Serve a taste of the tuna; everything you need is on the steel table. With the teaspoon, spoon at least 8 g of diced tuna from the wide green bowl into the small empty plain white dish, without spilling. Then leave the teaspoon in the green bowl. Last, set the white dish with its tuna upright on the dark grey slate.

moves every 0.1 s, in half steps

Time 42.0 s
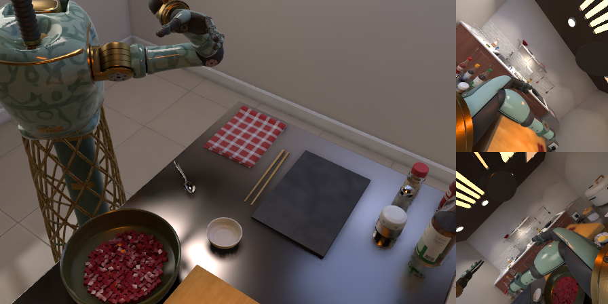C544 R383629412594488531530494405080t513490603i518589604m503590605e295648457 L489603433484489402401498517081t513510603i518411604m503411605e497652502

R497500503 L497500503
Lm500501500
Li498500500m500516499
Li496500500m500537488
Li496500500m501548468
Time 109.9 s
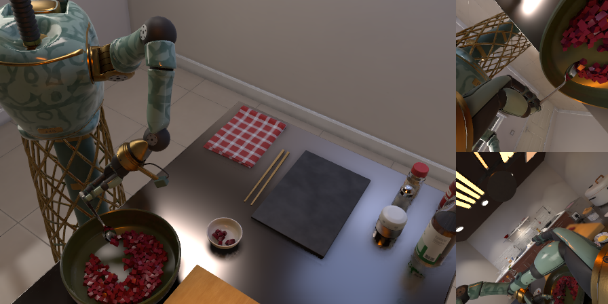C544 R383630412594488531530494405080t513490603i518589604m503590605e295649457 L434690411432526431541435436000t512465604i517456605m503457605e472619461

L501530508506498508500
L501530506502498504500
L503530505
L506522505498502496500
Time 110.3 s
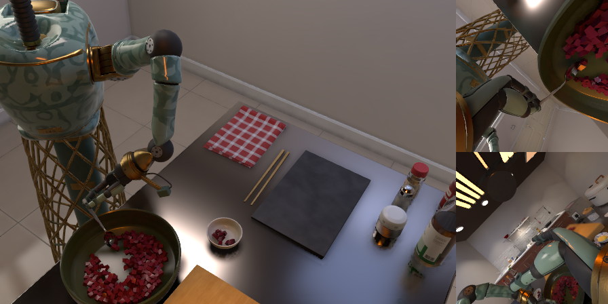C544 R383630412594488531530494405080t513490603i518589604m503590605e295649457 L434697412433525431544439435000t512465604i517456605m503457605e475624459

L512514502496504492500
L514510499495504491500
L515510497495504491500
L514508496495502491500
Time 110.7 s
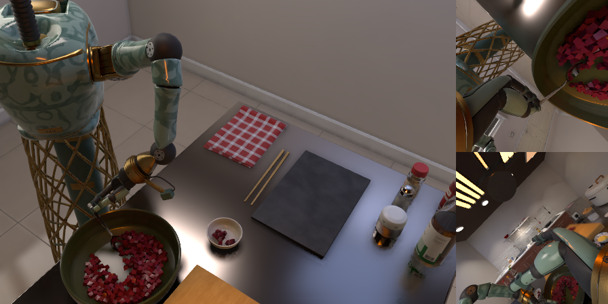C544 R383630412594488531530494405080t513490603i518589604m503590605e295649457 L437700412432527432538434435000t512465604i517456605m503456605e475625458

L515504494496502492500
L516502493495502493500
L516504493495500493500
L516504493495500493500
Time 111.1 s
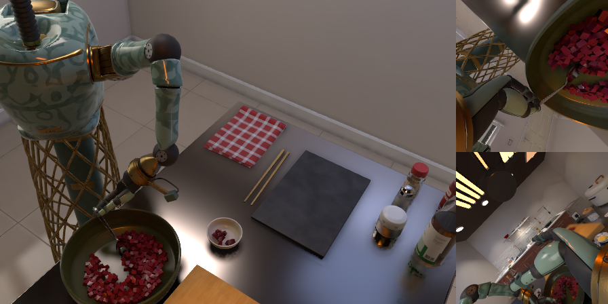C544 R383630412594488531530494405080t513490603i518589604m503590605e295649457 L440701410433529432534430437000t512465604i517456605m503456605e474625457

L516504493495502493500
L516504493495502493500
L518504491495502493500
L516504493495502491500
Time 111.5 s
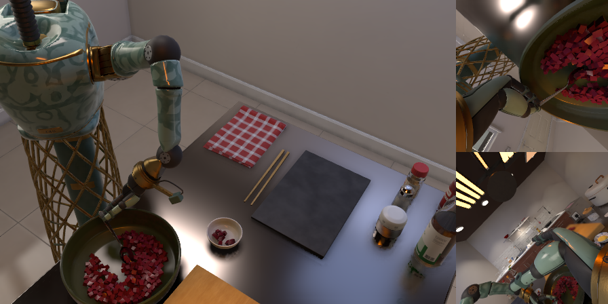C544 R383630412594488531530494405080t513490603i518589604m503590605e295649457 L444702407433530432529426439000t512465604i517456605m503456605e474626456

L514504493493502489500
L511504496492502488500
L510506498490502487500t503484493i499513494m500505497
L508508496489500485500i499512494
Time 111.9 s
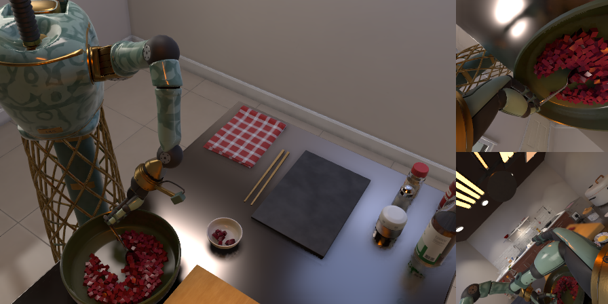C544 R383630412594488531530494405080t513490603i518589604m503590605e295649457 L446703406435532431521421443000t512465604i517456605m503457605e473625456

L508506496487500484500m500504498
L507504498485502480500t502484493i500513494
L504504501485502477500i500515494
L500502503484502476500
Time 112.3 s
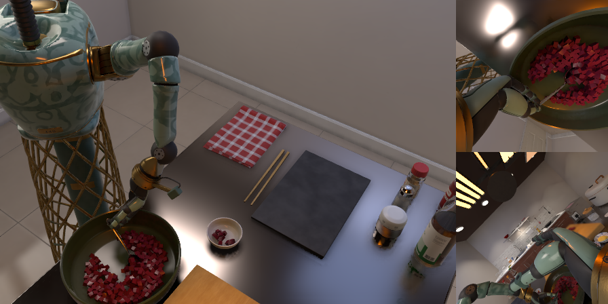C544 R383630412594488531530494405080t513490603i518589604m503590605e295649457 L448704405439534429508413452000t513465604i520456605m503457604e473624458

L499500504482500475500i497511495m501503499
L496500505482500475500i496505497
L496500505481502476500t502482492m501506497
L496496505479502475500t503483493i498510496
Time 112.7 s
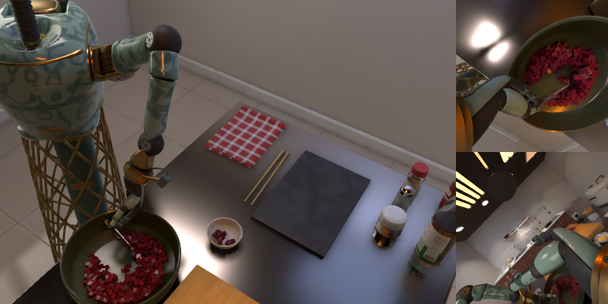C544 R383630412594488531531494405080t513490603i518589604m503590605e295649457 L447704405445535424491407464000t512465604i518455605m503456605e475622461

L494494508476500475500t502485494i498513495
L492490509475498477500
L491486508475498479500t502484493i498515493m500506497
L491484508475498479500t503480491i499516492m500506497
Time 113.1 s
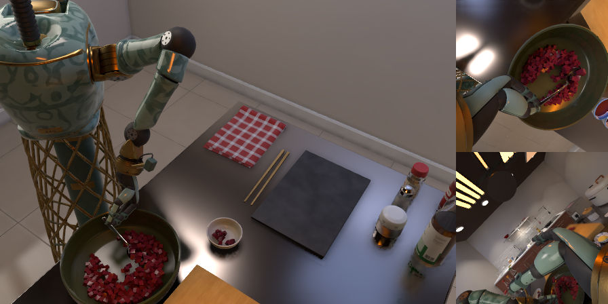C544 R383629412594488531531494405080t513490603i518589604m503590605e295649457 L445702406451530418474405481000t513465604i518456606m503457605e482626466

L492484506477498481500t503478489i498517491m500507496
L495488503483498489500t502484493i498511495m501504498
L496492502490500494500i499512494
Lm501503499
